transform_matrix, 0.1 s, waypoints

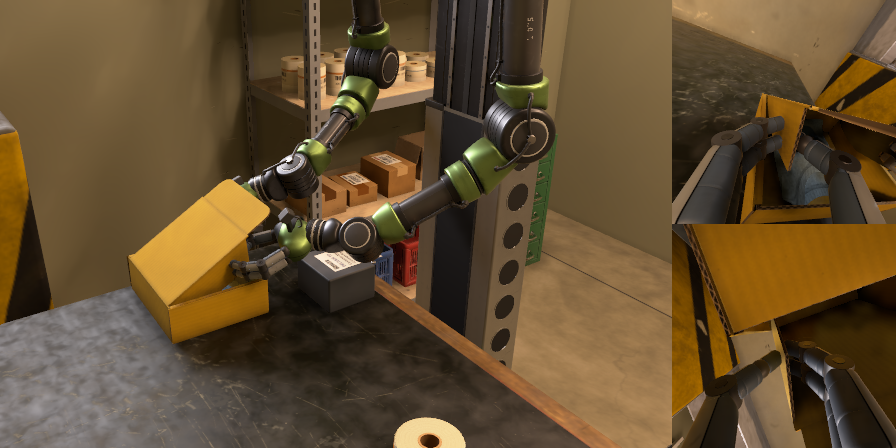R 480 -196 963, 96 10 -26, -3 97 25, 0, tips 0 -10 145, 12 7 147, -12 7 146. L 488 -3 965, 93 -24 -28, -16 -95 28, 0, tips 0 8 144, 12 -7 146, -12 -7 146. Base. Camera 990 1053 1612, -51 -74 -44, -82 57 0
right matrix: -0.276 -0.028 0.961 0.480 0.237 0.967 0.096 -0.196 -0.931 0.254 -0.261 0.963; gripper: 0.000; thumb: 0.000 -0.010 0.145; index: 0.012 0.007 0.147; middle: -0.012 0.007 0.146
left matrix: 0.336 -0.163 0.928 0.488 0.213 -0.946 -0.244 -0.003 0.917 0.279 -0.284 0.965; gripper: 0.000; thumb: 0.000 0.008 0.144; index: 0.012 -0.007 0.146; middle: -0.012 -0.007 0.146
base: 0.000 0.000 0.000

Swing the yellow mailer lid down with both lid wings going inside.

right matrix: -0.282 -0.024 0.959 0.481 0.232 0.968 0.092 -0.195 -0.931 0.248 -0.268 0.963; gripper: 0.026; thumb: 0.000 -0.026 0.145; index: 0.012 0.023 0.147; middle: -0.012 0.022 0.147
left matrix: 0.345 -0.171 0.923 0.488 0.214 -0.943 -0.255 -0.004 0.914 0.285 -0.289 0.965; gripper: 0.001; thumb: 0.000 -0.009 0.135; index: 0.012 0.010 0.138; middle: -0.012 0.007 0.138
base: 0.000 0.001 0.001
